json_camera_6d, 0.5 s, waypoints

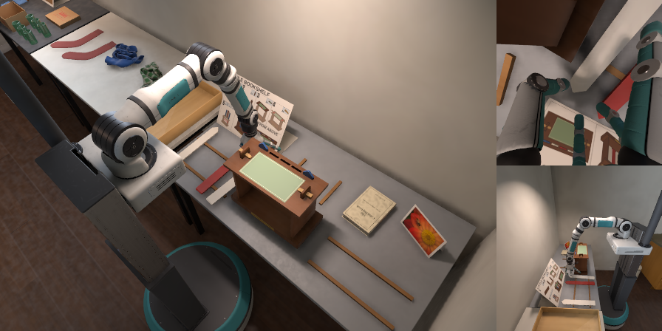R 30 -50 1645, 12 63 77, -40 -68 62, 61, tips 0 -38 147, 113 -37 129, 23 31 147, -23 31 147, -113 -37 129. Base. Camera 1365, -9 -60 -79
{"arm": {"position": [0.030, -0.050, 1.645], "rotation": [-0.906, 0.387, -0.168, -0.403, -0.676, 0.617], "gripper": 0.061, "thumb": [0.000, -0.038, 0.147], "index": [0.113, -0.037, 0.129], "middle": [0.023, 0.031, 0.147], "ring": [-0.023, 0.031, 0.147], "little": [-0.113, -0.037, 0.129]}, "base": [0.000, 0.000, 0.000]}

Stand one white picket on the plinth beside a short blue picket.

{"arm": {"position": [0.038, -0.009, 1.695], "rotation": [-0.905, 0.389, -0.169, -0.405, -0.673, 0.618], "gripper": 0.061, "thumb": [0.000, -0.039, 0.147], "index": [0.112, -0.036, 0.130], "middle": [0.023, 0.031, 0.146], "ring": [-0.022, 0.031, 0.147], "little": [-0.113, -0.037, 0.129]}, "base": [0.000, 0.000, 0.000]}
